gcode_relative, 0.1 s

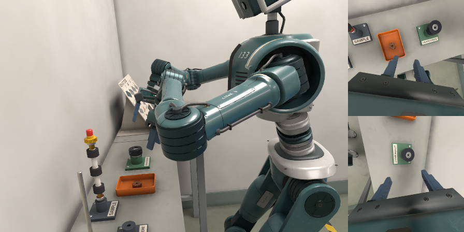R 473 -81 154, 35 15 -92, 84 38 38, 80. L 407 104 136, 36 -13 -93, -33 -94 0, 42. Base. Camera 235 903 441, 12 -96 -26, -99 -11 -8

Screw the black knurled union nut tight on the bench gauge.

M2
